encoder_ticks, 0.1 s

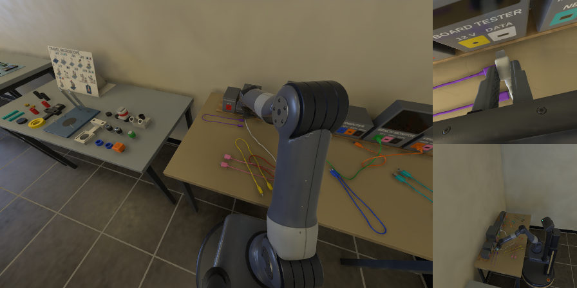R joints -23 41 73 -18 39 34, 643 206 62, 50 0 -86, 2 -100 1, 17. Torso joints 414. Base. Camera 12 177 593, 58 19 -79, 31 -95 0
1781,2520,2879,1839,2487,2432,17,414,0,0,2048

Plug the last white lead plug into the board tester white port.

1788,2525,2870,1846,2488,2419,0,414,0,0,2048
